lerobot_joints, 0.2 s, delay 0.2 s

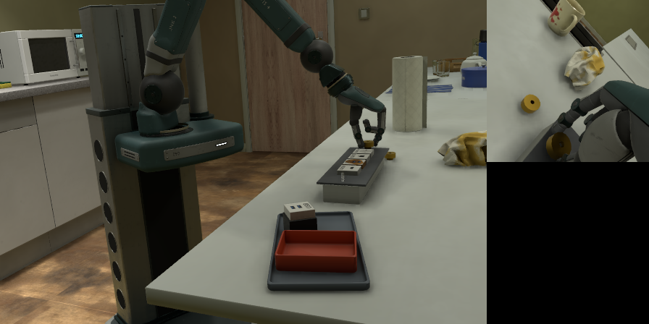R joints -39 18 122 3 0, 451 331 59, 0 0 -100, 78 62 0, 6, tips 4 31 124, 26 61 126, 7 43 71. Torso joints 470. Base. Camera 1216 -566 318, -80 55 -24, 58 81 -8
{"j1.pos": -38.5, "j2.pos": 18.2, "j3.pos": 121.5, "j4.pos": 3.4, "j5.pos": -0.1, "grip.pos": 6, "thumb_x.pos": 3.9, "thumb_y.pos": 31.1, "thumb_z.pos": 124.1, "index_x.pos": 26.4, "index_y.pos": 61.0, "index_z.pos": 125.8, "middle_x.pos": 6.9, "middle_y.pos": 43.1, "middle_z.pos": 70.5, "t1.pos": 469.6, "forward.pos": 0.0, "left.pos": 0.0, "turn_left.pos": 0.0}

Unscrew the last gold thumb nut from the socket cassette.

{"j1.pos": -38.5, "j2.pos": 18.2, "j3.pos": 121.5, "j4.pos": 3.4, "j5.pos": -0.1, "grip.pos": 6, "thumb_x.pos": -3.6, "thumb_y.pos": 30.5, "thumb_z.pos": 124.4, "index_x.pos": 32.5, "index_y.pos": 61.1, "index_z.pos": 125.8, "middle_x.pos": 6.9, "middle_y.pos": 43.2, "middle_z.pos": 69.9, "t1.pos": 469.6, "forward.pos": 0.0, "left.pos": 0.0, "turn_left.pos": 0.0}
